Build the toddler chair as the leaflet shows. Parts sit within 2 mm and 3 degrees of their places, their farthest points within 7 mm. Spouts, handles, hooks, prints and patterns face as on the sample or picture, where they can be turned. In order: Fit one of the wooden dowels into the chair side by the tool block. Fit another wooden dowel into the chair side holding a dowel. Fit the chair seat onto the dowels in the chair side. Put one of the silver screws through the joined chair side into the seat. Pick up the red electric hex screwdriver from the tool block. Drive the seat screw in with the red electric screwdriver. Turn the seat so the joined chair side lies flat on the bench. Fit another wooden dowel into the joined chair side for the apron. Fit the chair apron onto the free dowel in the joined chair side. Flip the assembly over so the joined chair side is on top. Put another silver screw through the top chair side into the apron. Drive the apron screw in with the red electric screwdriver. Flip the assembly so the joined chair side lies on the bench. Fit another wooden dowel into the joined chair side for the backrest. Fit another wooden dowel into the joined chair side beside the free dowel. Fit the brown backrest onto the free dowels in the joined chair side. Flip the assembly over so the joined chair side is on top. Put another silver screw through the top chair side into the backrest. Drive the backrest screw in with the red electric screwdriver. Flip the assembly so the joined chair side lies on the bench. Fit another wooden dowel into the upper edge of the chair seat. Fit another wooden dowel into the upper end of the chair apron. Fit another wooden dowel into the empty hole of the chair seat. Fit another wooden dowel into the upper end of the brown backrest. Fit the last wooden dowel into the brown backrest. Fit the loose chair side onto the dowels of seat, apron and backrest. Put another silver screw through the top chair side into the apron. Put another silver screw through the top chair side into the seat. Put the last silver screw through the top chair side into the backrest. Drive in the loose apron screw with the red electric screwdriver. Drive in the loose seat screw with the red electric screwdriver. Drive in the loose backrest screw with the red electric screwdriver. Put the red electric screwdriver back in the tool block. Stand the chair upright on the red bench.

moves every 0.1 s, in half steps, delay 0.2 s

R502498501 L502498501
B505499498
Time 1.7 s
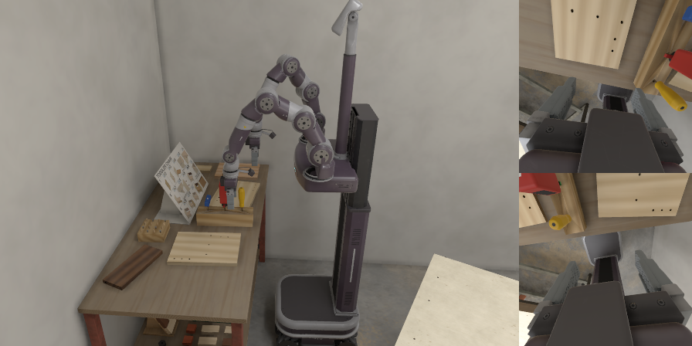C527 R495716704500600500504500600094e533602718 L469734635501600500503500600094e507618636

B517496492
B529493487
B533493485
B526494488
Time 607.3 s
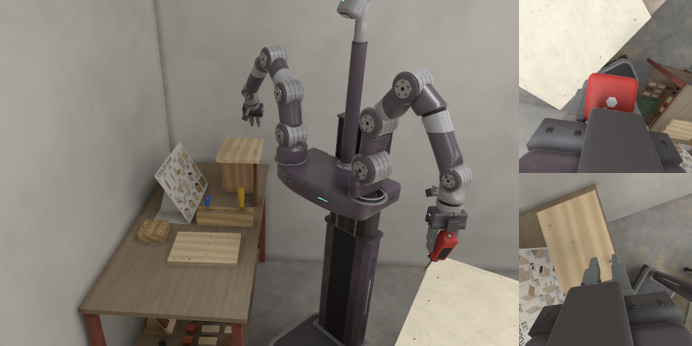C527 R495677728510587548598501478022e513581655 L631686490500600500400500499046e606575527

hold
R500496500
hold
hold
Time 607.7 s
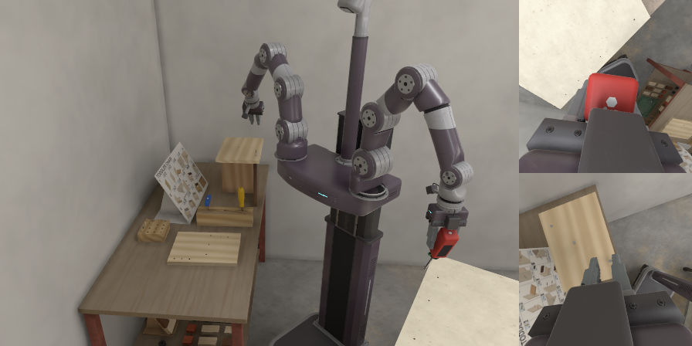C527 R495676728510587548598501478022e512578655 L631684490500600500400500499046e606572526

B497498493
B492494480
B485489464
R500502507 B479484450
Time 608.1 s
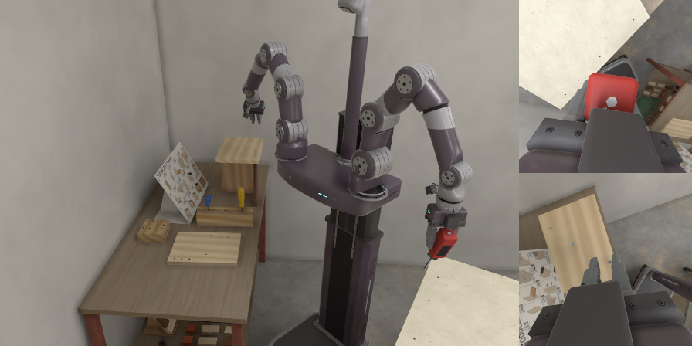C527 R496675729510587548597501478022e513578656 L631684490500600500400500500046e606572526

B475481439
L502494508 B473480434
B472481434
B474482437
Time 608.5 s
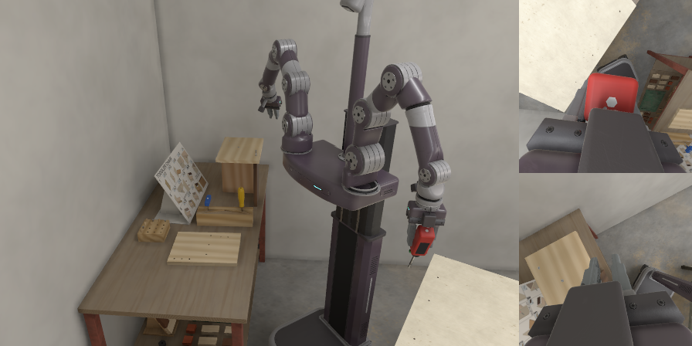C527 R523675752518587545592501462022e525578674 L615684494500600500401500516046e598572533

B478484446
B483488459
B489492474
B496496488
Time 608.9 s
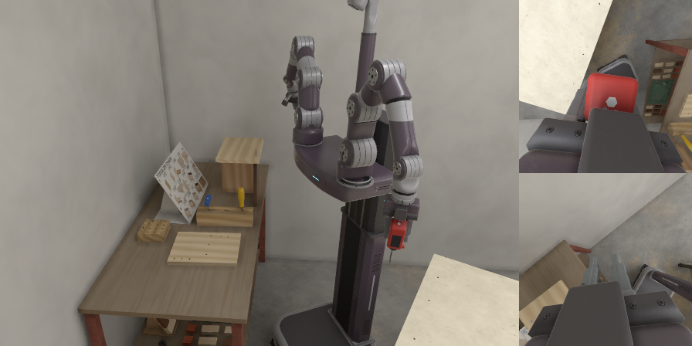C527 R553676770525588541585501447022e545578695 L602684500500600499405500532046e590572542

B497495489
B494490476
B490483459
B486477446
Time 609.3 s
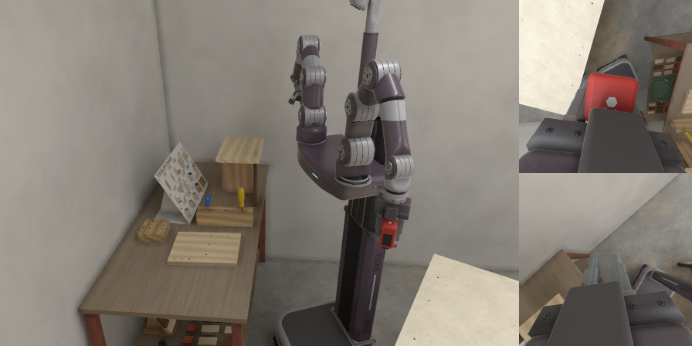C527 R565675774528587540581501441022e552578700 L596684502500600500408500539046e588572545

B483472437
B481471433
B482472434
B484474440
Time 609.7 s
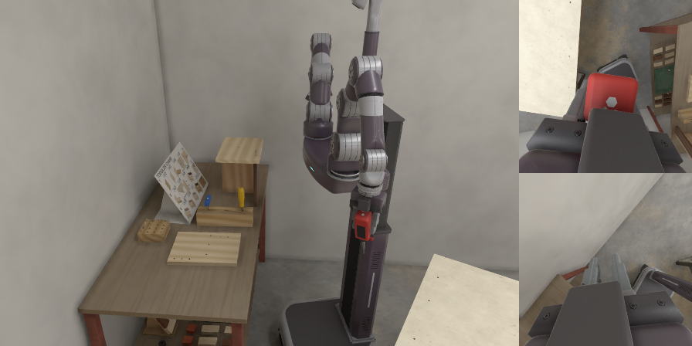C527 R595675788534587534570500428022e567579715 L579684514500600500416500554046e579572556

B486478450
B490485463
B495492478
hold
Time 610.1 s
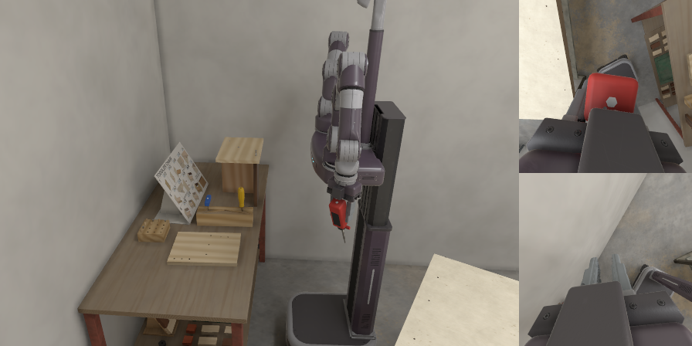C527 R628676796540588528557501417022e589578729 L565684529500600499426500567046e571572570

hold
hold
hold
hold
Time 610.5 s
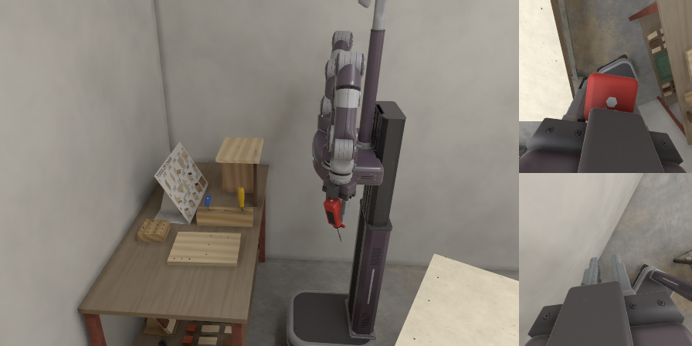C527 R632675795540587527554501416022e594578731 L563684530500600500428500569046e570572573

hold
hold
hold
hold
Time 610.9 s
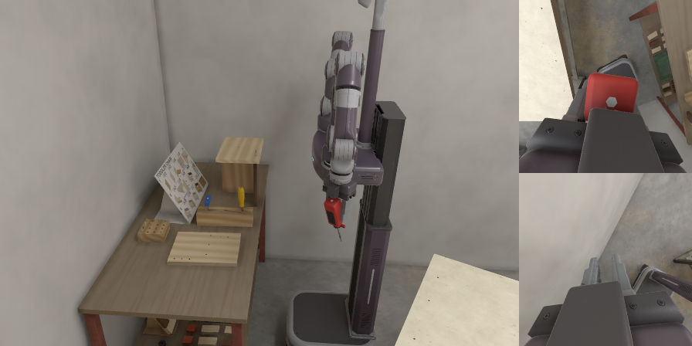C527 R632675796540587527554501416022e594578731 L563684530500600500428500569046e570572573

R486506500501498503500
R472516503500494507500
R452530504500486514500
R432544508503480521500
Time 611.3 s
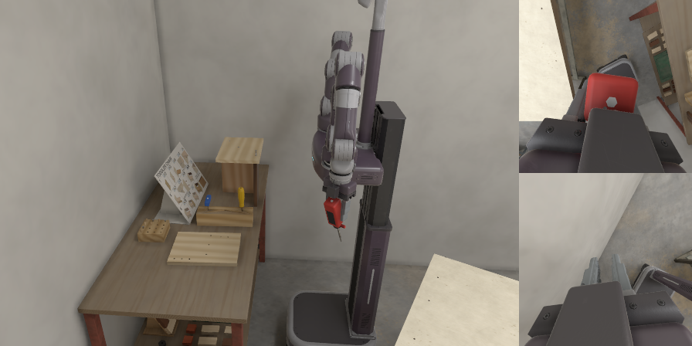C527 R630676795539588528555502417022e593578731 L563684530500600500428500569046e570572573

R415556513506476523500
R408566516507474522500
R417566520513474516500
R428562522518476509500
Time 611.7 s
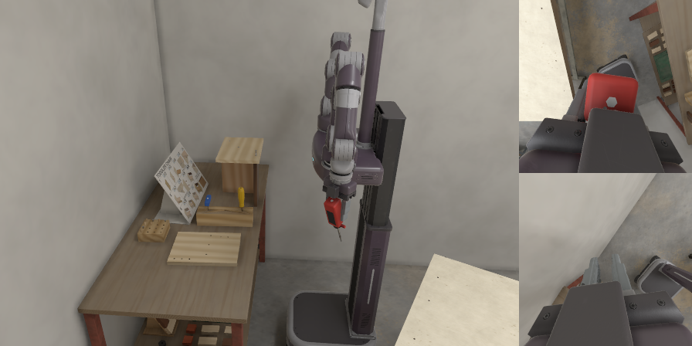C527 R615687798521592534566513426022e592580734 L563684530500600500428500569046e570572573

R446548512514484507500
R473522501507492504500
R491506499
hold
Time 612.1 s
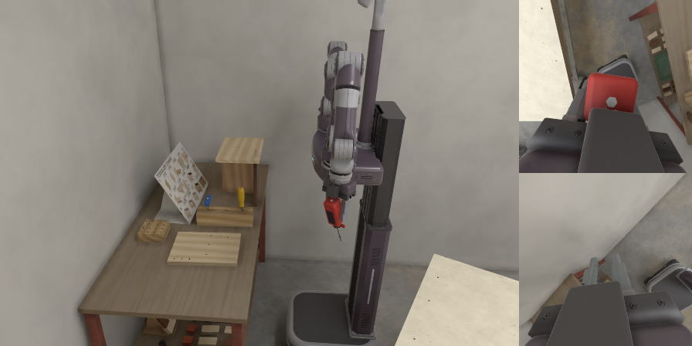C527 R602698801509589545575524438022e590590736 L563684530500600500428500569046e570572573

R497500501e501500498
Re499500497
Re499502497
hold
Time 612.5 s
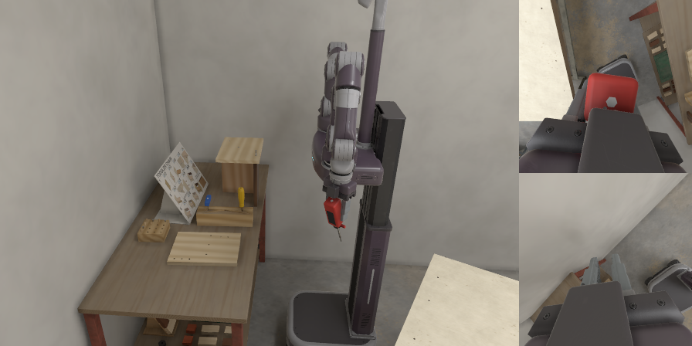C527 R601699801509589546575524439022e590591736 L563684530500600500428500569046e570572573

hold
R481520507507494500524
R456556519520488499500
R436574527528482497500e481576518 Le502502501
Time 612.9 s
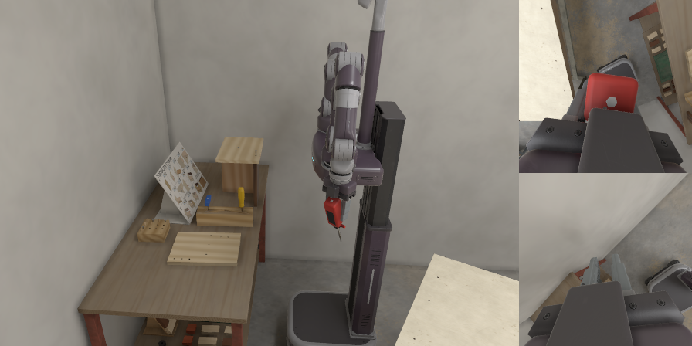C527 R601699801508588546575525439022e589591735 L563684530500600500428500569046e570572574

R423580528533476498500e481560562 Le499500502
R426586532536472493500
R416578526529466496500
R403562512526460501500
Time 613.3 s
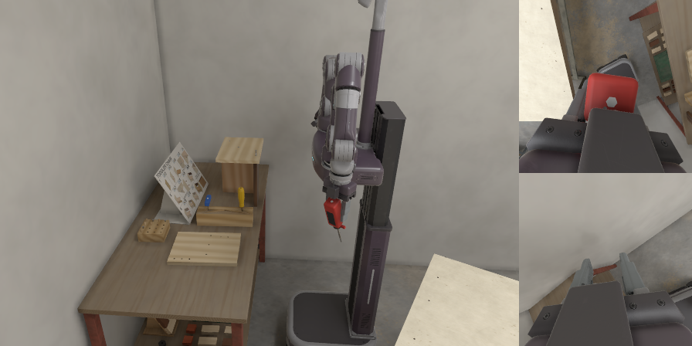C527 R587715807502577563584534457046e586606738 L563684530500600500428500569046e570572574

R397556496524454504500
R393550484523452506500
R390546475522450507500
R391546466522448507500
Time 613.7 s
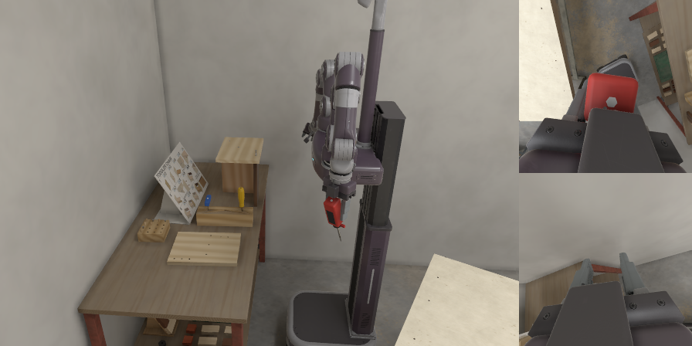C527 R567728809480564574592539490046e580624745 L563684530500600500428500569046e570573574

R395544456522448507500
R397540446522448507500
R399536438523448508500
R405534430525446509500
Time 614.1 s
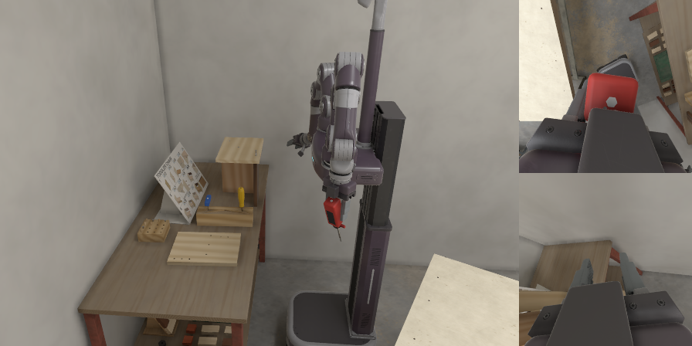C527 R544738801451551570586541530046e575639747 L563684530500600500428500569046e570573574

R409532423525444509500
R415528415528446512500
R422526407533446512500
R431522401536446514500
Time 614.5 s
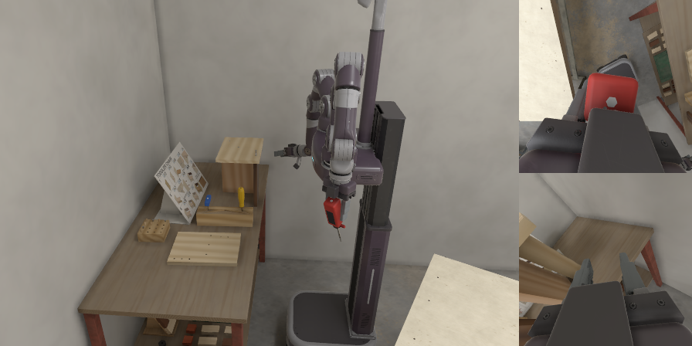C527 R523746786423536553564536568046e571655746 L563684530500600500428500569046e570573574

R440518395539448517500
R452514399540454519500e493578464 Le501498503
R464510409537460520500
R475506428529468517500
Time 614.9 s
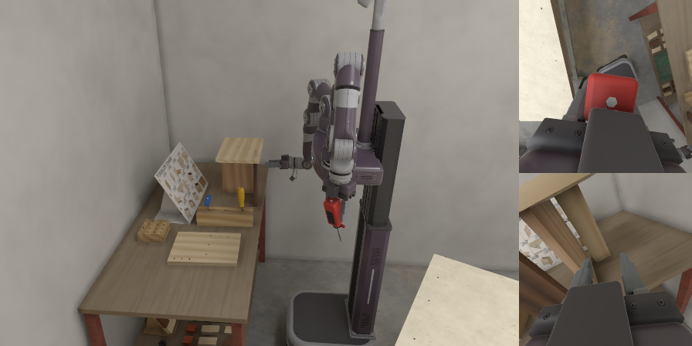C527 R509750765405515527529518594046e568672742 L562684530500600500428500569046e570573574

R484504451519480511500
R492502473511488505500
R498500489505494503500
hold
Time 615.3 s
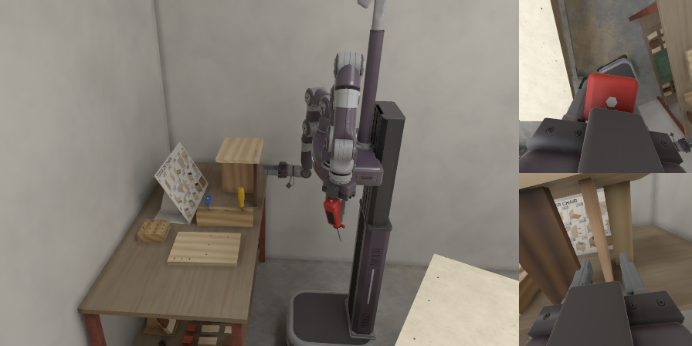C527 R504752751400501510510501600046e567684736 L562684530500600500428500569046e570572574

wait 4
R502500501
hold
hold
hold
R493498500
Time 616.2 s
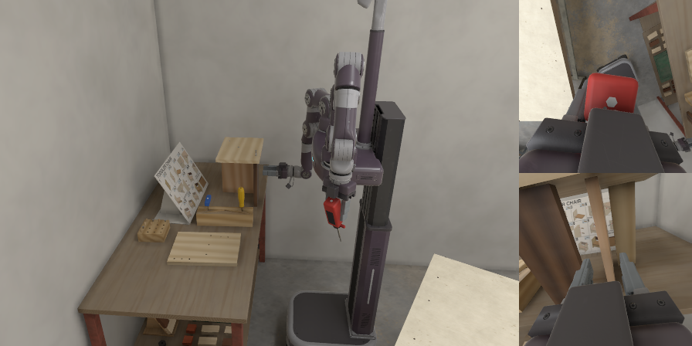C527 R504752751400500508508500600046e567685736 L562684530500600500428500569046e570573574

R483496501
R470494502
R456494502500502500500
R443496503
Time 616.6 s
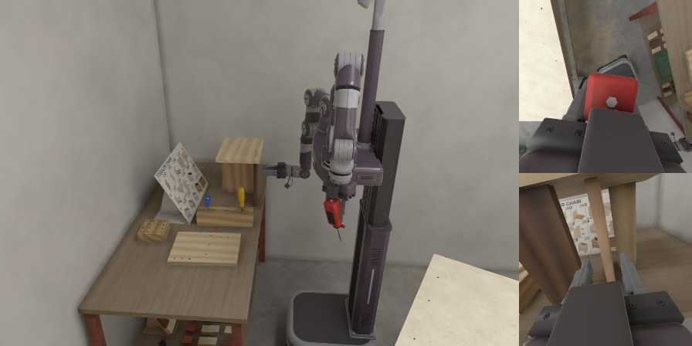C527 R502752751400500508508500600046e565685736 L563684530500600500428500569046e570573574

R435496505
R436496506
R443498506e461502498 Le502498501
R456498505
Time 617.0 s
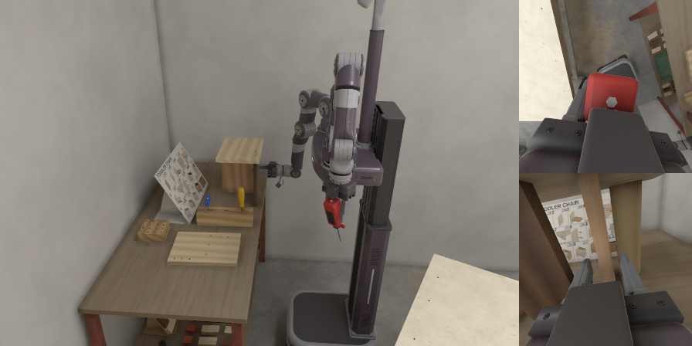C527 R490751752400500509509500600046e557685734 L562684530500600500428500569046e570573574

R467498502
R482498502
R492500502
hold
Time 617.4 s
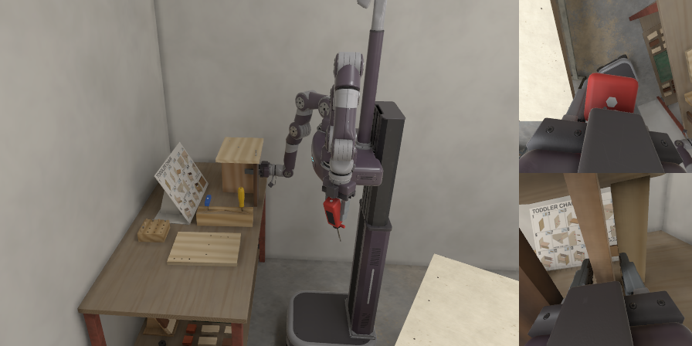C527 R479751753400500509509500600046e551685733 L562684530500600500428500569046e570572574

hold
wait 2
R500498500499500502460
R500498500499500502460
R500498500500500500465
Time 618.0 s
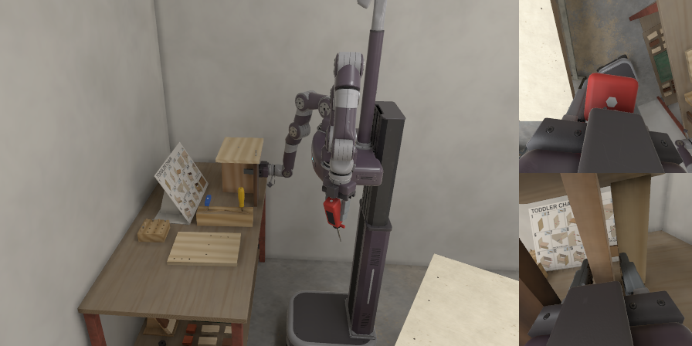C527 R479751753400500509509500600046e550686733 L562684530500600500428500569046e570572574

hold
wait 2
L489496498500504500500
L473496497497508501500
L449494497496514502500
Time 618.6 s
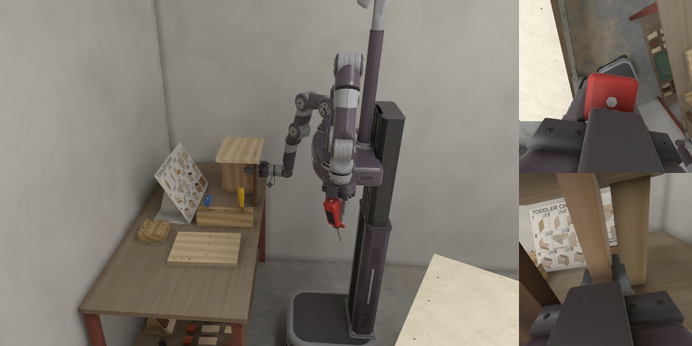C527 R479751753400499509509500600022e550686733 L562684530500600500428500569046e570572574

R502500501 L427492497496520502500
L408492504495524504500
L397492513495528504500
L395490528494530506500
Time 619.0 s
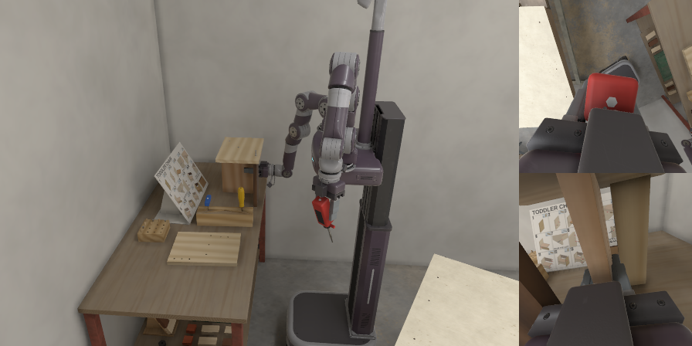C527 R479751753400499509509501600022e550686733 L552683530500600497435502576046e566573574

L397490540494530506500
L402490553494530506500
L407488561496530507500
L413488569497530508500
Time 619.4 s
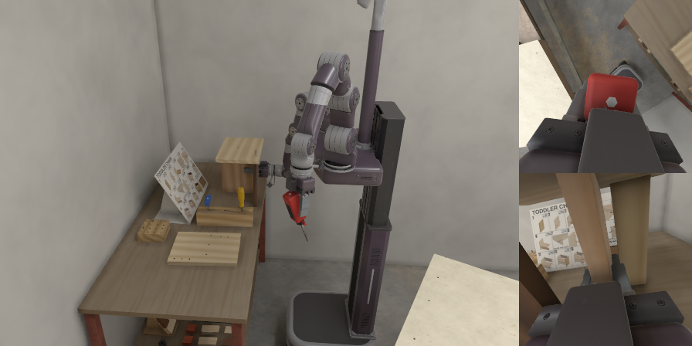C527 R479751753400499508508501600022e550686733 L529682535497600493453505588046e558573577

L419488576497530508500
L424490582497528508500
L430490588499528509500
L435488594499528509500
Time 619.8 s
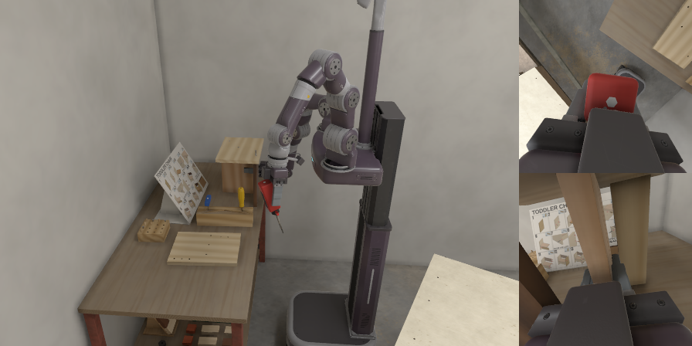C527 R479751753400500509509501600022e550686733 L509680549491599490474507596046e552573584

L443486597501528510500
L451488602502528508500
L459488605502528508500
L466488609502528508500
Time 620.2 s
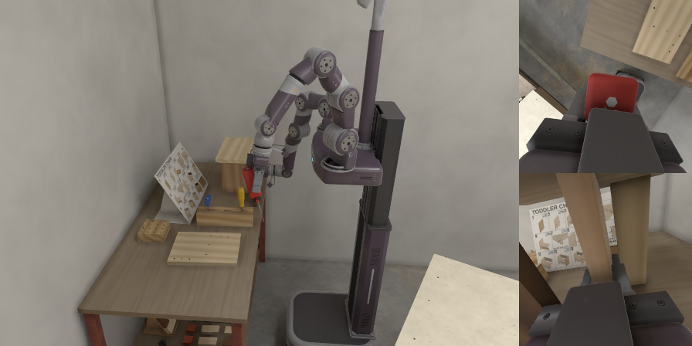C527 R479751753400500509509501600022e550686733 L495679567485598490491508599046e550572591

L474488612502528508500
L482488613504528508500
L490488613506528506500
L497486613504526508500
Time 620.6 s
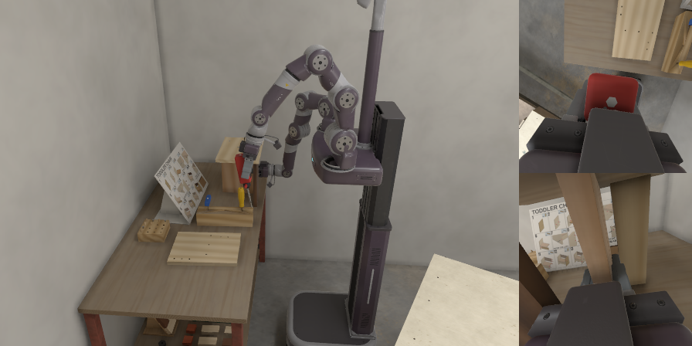C527 R479751753400500509509501600022e550686733 L486677593477597494514509599046e549572599

L500488615504526508500
L503488615506526506500
L500488615507526504500
L496488615507524504500
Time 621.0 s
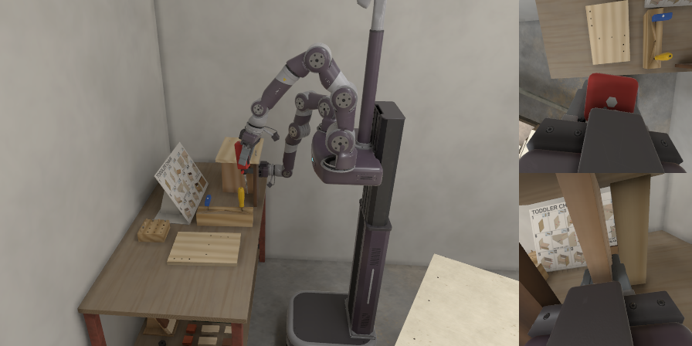C527 R479751753400500509509501600022e550686733 L484675618472596501533508594046e550572606

L491490614507522504500
L490490613505520503500
L490488613505518503500
L494488614507518504500
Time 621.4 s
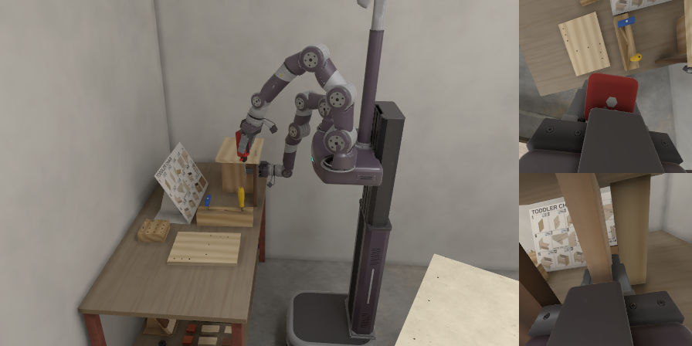C527 R479751753400500509509501600022e550686733 L482673643470595510549507587046e548573614

L499490614507518504500
L506490614508518503500
L513490614506518502500
L518488613505516503500
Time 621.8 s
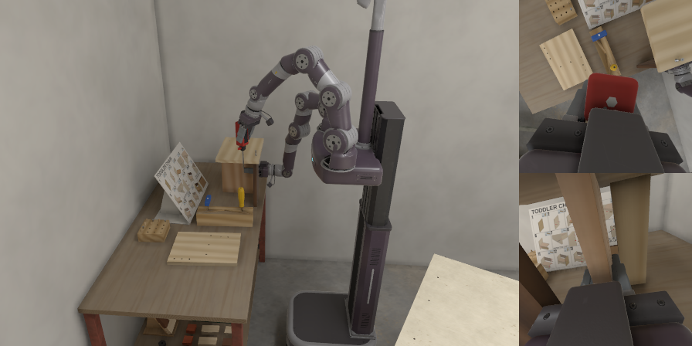C527 R479751753400500509509501600022e550685733 L481672668469594516560506580046e544577624

L524488612508516503500
L531490609506516502500
L535490607506516502500
L537494599506516502500
